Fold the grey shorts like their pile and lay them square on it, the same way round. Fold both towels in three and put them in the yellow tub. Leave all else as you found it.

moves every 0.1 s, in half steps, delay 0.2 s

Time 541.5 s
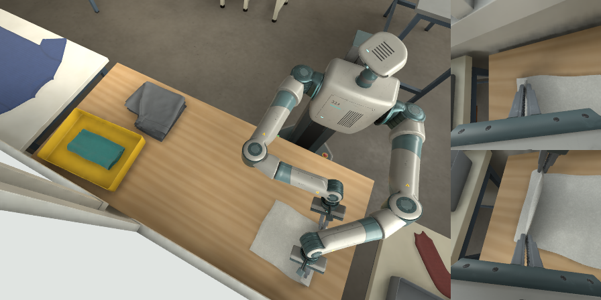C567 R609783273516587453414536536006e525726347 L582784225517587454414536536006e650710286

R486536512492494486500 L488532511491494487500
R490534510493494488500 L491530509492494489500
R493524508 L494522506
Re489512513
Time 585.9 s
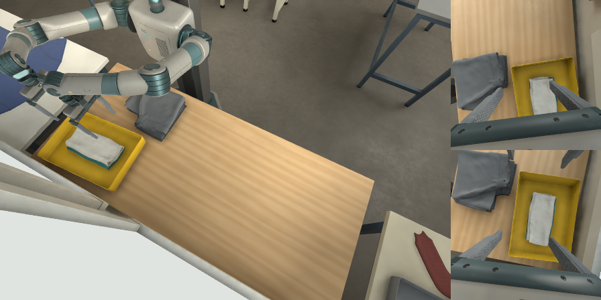C567 R314735405518598493458501409128e275698485 L363735382518598493458501409128e435671395

hold
hold
hold
hold
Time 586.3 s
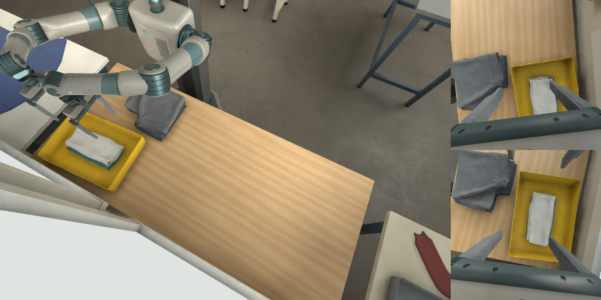C567 R314735405518598493458501409128e276698485 L363735382518598493458501409128e435671395

hold
hold
hold
hold
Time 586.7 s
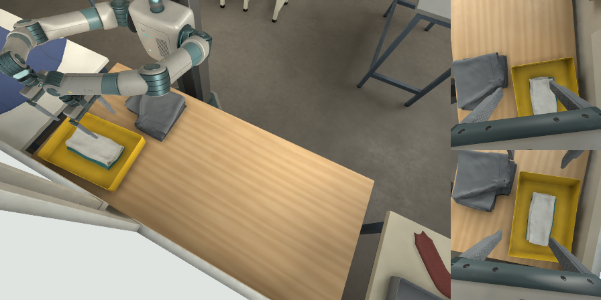C567 R314735405518598493458501409128e276698485 L363735382518598493458501409128e435671395

done
